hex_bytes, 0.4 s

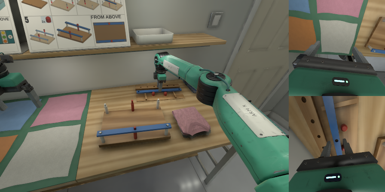R 105 479 707, 0 100 1, 11 1 -99, 40. L -455 307 335, 0 100 0, 99 0 12, 110. Base. Head -7 38. Camera 527, 0 62 79, 100 0 0

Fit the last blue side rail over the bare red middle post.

80A804899800800800A23800800800800800800000800800800800800
